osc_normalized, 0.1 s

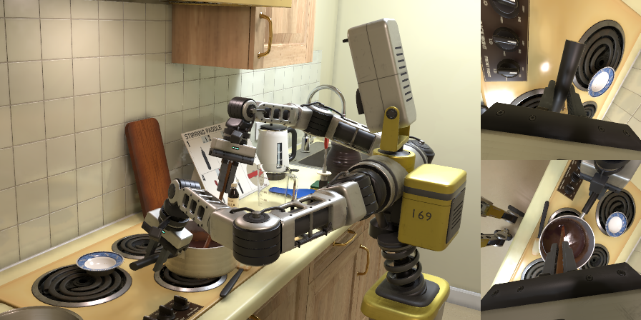R 413 190 239, 3 30 -95, 69 68 24, 9. L 465 402 92, 41 4 -91, 91 2 41, 23. Base. Camera -375 1341 673, 52 -81 -25, -83 -55 4

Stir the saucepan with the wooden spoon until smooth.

[0.084, -0.021, -0.004, -0.007, -0.029, -0.008, 1.00, 0.000, 0.000, 0.000, 0.000, 0.000, 0.000, 0.69, 0.000, 0.000, 0.000]
